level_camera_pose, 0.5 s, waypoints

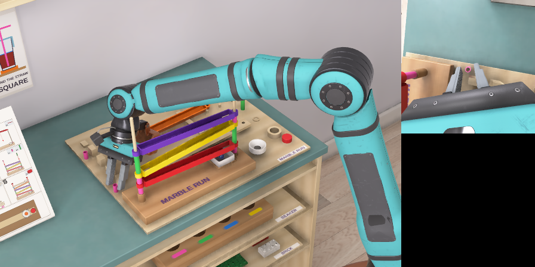R -271 1172 1298, -22 91 -34, -84 0 54, 28. Camera 1209, -3 62 79, 100 4 0
R432793574478591466416500554028

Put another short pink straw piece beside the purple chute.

R432794574477591466416500554009
